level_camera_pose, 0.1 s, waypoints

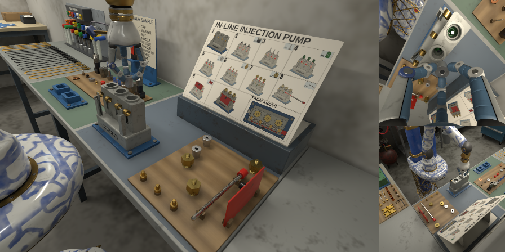R -169 224 610, 1 100 0, 60 -1 80, 25, tips 0 -19 146, 18 11 146, -18 10 146. Base. Camera 1237, 4 54 84, 100 -7 0
R458556402501600500560499580025t500500500i500500500m500500500 B500500500

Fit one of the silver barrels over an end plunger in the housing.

R442556411501600500559499581011t500508497i489494495m510494495
